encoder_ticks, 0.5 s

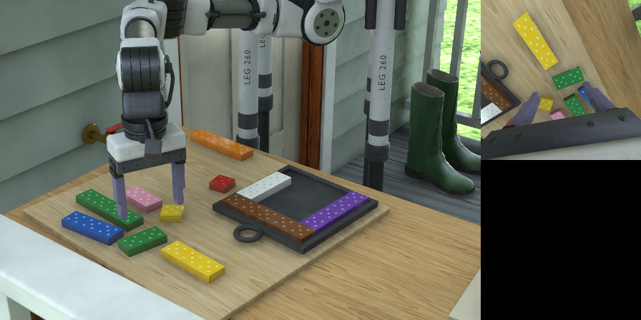R joints 56 101 -91 71 -80 93 -20, 823 -216 85, 1 0 -100, 58 -82 0, 83. Torso joints 518. Camera 1885 86 720, -88 -13 -46, -14 99 -1
2690,3192,1018,2856,1139,3101,1817,83,518

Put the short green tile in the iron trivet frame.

2670,3171,1005,2810,1119,3089,1680,83,518
